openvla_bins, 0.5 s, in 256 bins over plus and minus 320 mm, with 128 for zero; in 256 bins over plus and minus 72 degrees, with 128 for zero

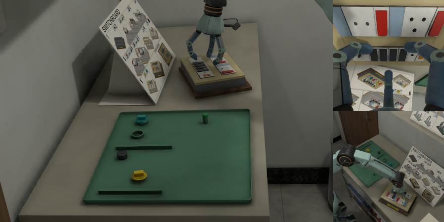R 132 -179 1864, -12 90 41, -32 36 -88, 64, tips 0 -41 142, 38 18 144, -33 19 139. Base. Camera 770, -9 -89 -45

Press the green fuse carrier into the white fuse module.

127 121 125 128 128 128 114 128 131 127 125 128 126 128 128 128 128 128 128
